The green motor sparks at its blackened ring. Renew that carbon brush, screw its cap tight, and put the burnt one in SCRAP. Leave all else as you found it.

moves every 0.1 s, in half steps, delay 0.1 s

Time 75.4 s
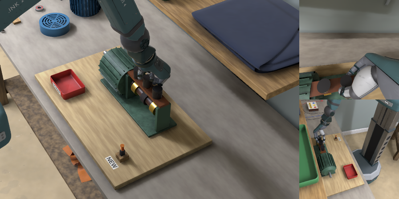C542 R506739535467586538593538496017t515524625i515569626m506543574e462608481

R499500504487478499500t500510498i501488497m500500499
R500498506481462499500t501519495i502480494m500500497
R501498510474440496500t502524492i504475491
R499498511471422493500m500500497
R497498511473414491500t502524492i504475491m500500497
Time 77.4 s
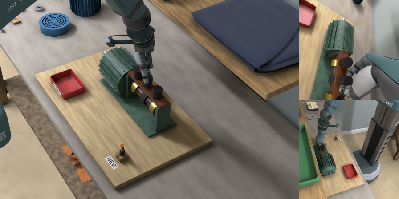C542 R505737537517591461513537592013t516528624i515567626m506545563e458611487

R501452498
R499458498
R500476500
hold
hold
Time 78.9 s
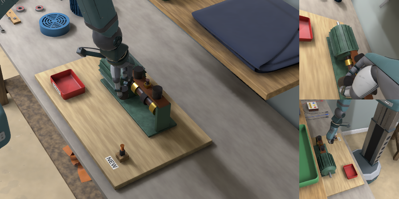C542 R485747524499597475546522586014t514527624i516566626m506546563e456607487

R489606490507514502500t502520494i503479493
R494584493504508501500t503521493i503477491
R497560497502504499500t503522493i503476491
R499536498502502499500t503522493
R500516500
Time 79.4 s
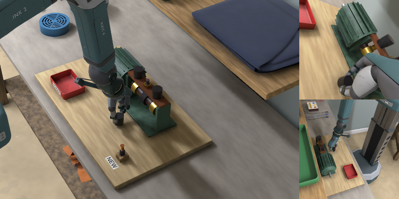C542 R483768523496598479553520583013t514527624i516566625m506546563e459625491

R500504500t502516496i501483495m500500499
Rt502510498i501489497
hold
Rt501508498i501491498
R500500500t500503499i500497499
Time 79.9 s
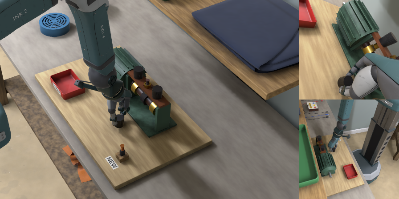C542 R483769523496598479553520583014t515527624i515566626m506546562e459626491

R500498500t500499500i500501500
Rt500497500i500503500
R500494500t500496500i500504500
R500480500t500494500i500506500m500499505
R500460500500498500500t500497500i500504500m500498507
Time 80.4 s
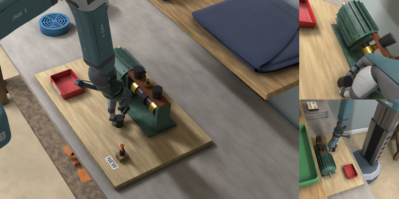C542 R483767523496598479553520583021t514522624i515572626m506545563e459624491

R502434501501494496500m500500507
R503414503504490491500m500500506
R505396505504482484500t501500500m500500505
R513386509503476481500m500500502
R533396522503470472500m500500502
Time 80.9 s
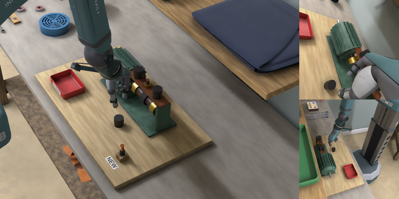C542 R486742524509598483543512589023t515520624i515574626m507544573e454603486

R552418534504468466500
R564456541504470466500
R567490543503476470500
R554506533500484477500
R535508522500490485500
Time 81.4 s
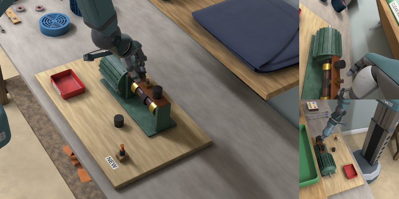C542 R502732535539591490522501598023t515520624i515574626m507544574e455601484

R517504510
R505500503501498498500
hold
hold
R500512500500500500500t500504500i500494499
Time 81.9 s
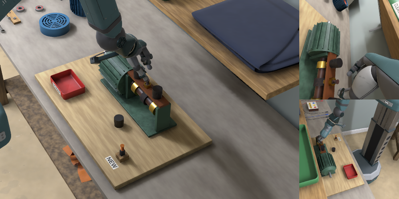C542 R504732536543590492520500598023t515520624i515574626m507544574e456603484

R500524500
R500528500t500504500i500494500
R500526500t500504500i500496500
R500524500
R500518500i501497499
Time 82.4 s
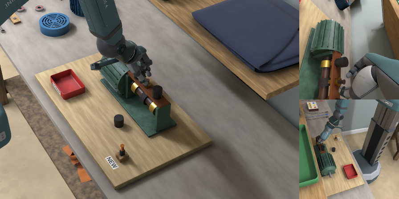C542 R504739536543590492520500598014t515526624i515566625m507544574e457608486

R498512499t500509498i501490498m500500498
Rt500503499i500497499m500499500
Rt501510498i501491498m500499498
Rt499496501i499506501m500500502
Rt499500502i499501502
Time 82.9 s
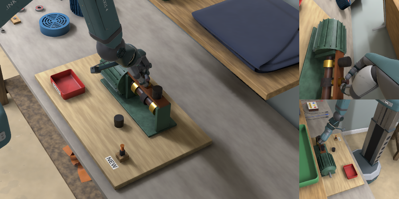C542 R504740536543590492520500598002t516534623i516559624m507543572e458609487

Rt499500502
Rt500504501i500497501
Rt500506500i501494500
Rt500507500i501494500
Rt500506500i501494500
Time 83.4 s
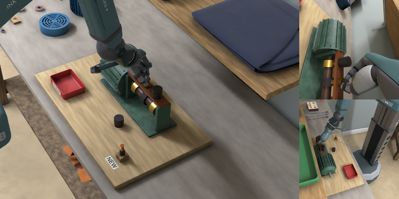C542 R504740536543590492520500598000t515536625i516558626m507544574e458609487

Rt500503499i500496499
Rt501508496i502490496m500500498
Rt502514494i503485494m500500497
Rt502517494i503484494m500500497
R500496500i502485494m500500497
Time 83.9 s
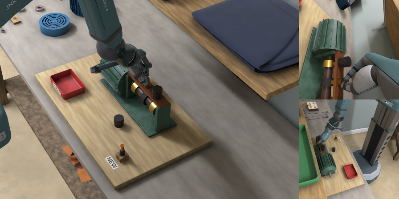C542 R504740536543590492520500598000t515537624i517556626m507544572e458609487

R500484500m500500497
R500468500t501511497i501489496m500500497
R502456499t501507498i501493498m500500497
R502452499m500500497
R499458498m500500497
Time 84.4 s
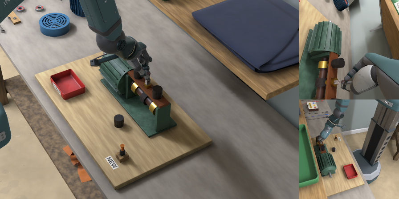C542 R504731536543590492520500598000t515537625i516557626m507544567e456602484

R499468498m500500497
R500482500
hold
hold
hold
R482498494508504500500
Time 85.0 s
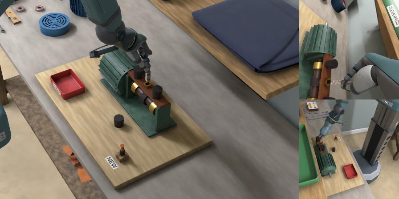C542 R504727536543590492520500598000t515537625i516557626m507544564e454599483

R458498490518506499500
R433500489529510501500
R416500489538514504500
R404508496543516516500i501491497m500501499
R399516510544516526500t501509497i502490496
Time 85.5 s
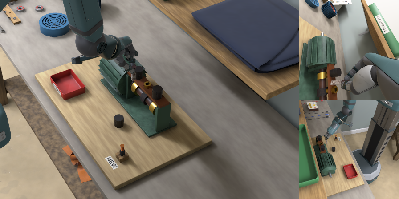C542 R488727534540591510529477593000t515537625i516557626m507544564e450599487

R407528530537518538500t501511496i502488495
R413536547529518548500t501513495i502488495m500500499
R420538556522518552500t502514495i502487495
R420542558518518553500t502516494i502485494
R420550558516518552500
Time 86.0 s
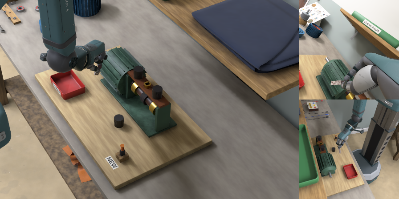C542 R463736546507594533556469577000t515538624i517556625m507545563e442609497

R422556558512516546500
R433558551507512535500
R446558539506506523500
R461548527504502514500
R475534517502500506500
